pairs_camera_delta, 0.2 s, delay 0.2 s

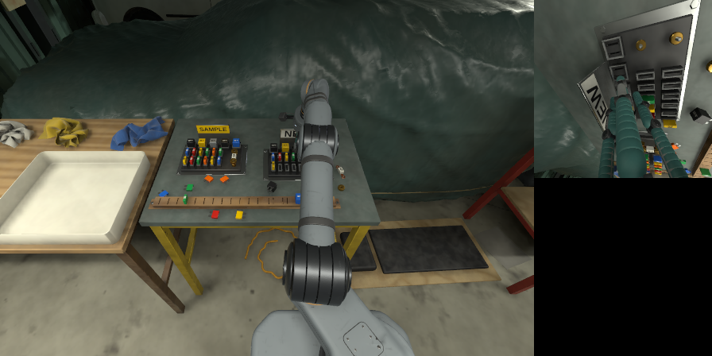R 139 -133 1029, -2 41 91, 51 79 -35, 41. Base. Head 0 49. Camera 757, 0 -66 -75

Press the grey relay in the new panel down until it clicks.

position x=+0 y=-4 z=+5 rotation rx=+0.2 ry=+0.0 rz=+0.1 | base forward=+0 left=+0 turn_left=+0.0
